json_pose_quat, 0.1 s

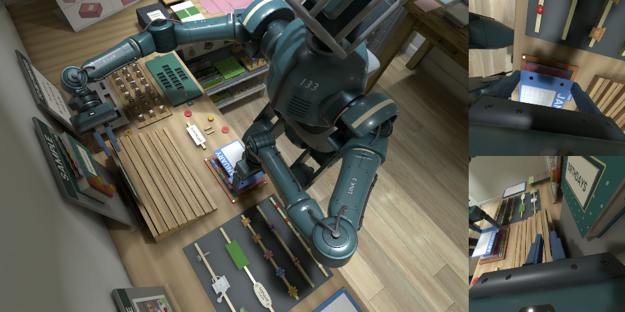R 607 -129 203, -2 87 -50, 100 -1 -5, 16. L 277 97 73, 1 0 -100, 100 0 1, 100. Base. Camera 609 367 936, -33 -37 -87, -83 55 9
{"right": {"position": [0.607, -0.129, 0.203], "rotation": [0.367, -0.625, -0.599, -0.339], "gripper": 0.016}, "left": {"position": [0.277, 0.097, 0.073], "rotation": [0.001, 0.709, 0.706, 0.004], "gripper": 0.100}, "base": [0.000, 0.000, 0.000]}

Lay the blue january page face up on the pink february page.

{"right": {"position": [0.607, -0.129, 0.195]}, "left": {"position": [0.277, 0.097, 0.069], "gripper": 0.096}}
